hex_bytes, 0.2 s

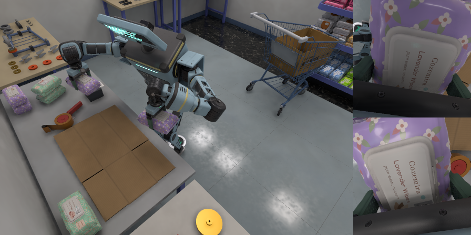R -579 815 1053, 0 100 -1, -55 0 -84, 96. L -104 816 744, -1 100 -2, -56 -2 -83, 98. Base. Camera 1098, -1 73 68, 100 1 0

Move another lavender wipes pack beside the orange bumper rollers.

8008008008008008002A380080080080080080026174A78275E
